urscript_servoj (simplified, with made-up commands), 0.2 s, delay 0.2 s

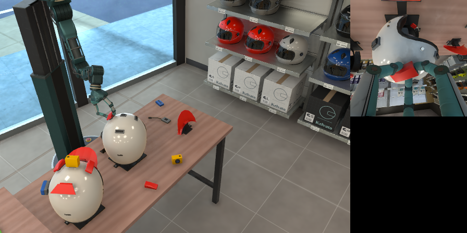R joints 38 19 102 -24 -97 -73, 479 -318 272, 61 -15 -78, 65 65 38, 31, tips 0 -23 151, 20 11 151, -22 12 151. Torso joints 811. Base. Camera 1251 -1621 1424, -23 75 -62, 96 29 -1
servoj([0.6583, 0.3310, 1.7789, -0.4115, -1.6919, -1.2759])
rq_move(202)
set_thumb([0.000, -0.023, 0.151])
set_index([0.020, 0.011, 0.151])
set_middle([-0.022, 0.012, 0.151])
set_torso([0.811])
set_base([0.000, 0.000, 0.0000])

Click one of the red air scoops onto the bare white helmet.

servoj([0.6607, 0.4173, 1.6055, -0.3862, -1.6848, -1.3059])
rq_move(228)
set_thumb([-0.001, 0.001, 0.138])
set_index([-0.007, -0.004, 0.133])
set_middle([0.008, -0.008, 0.131])
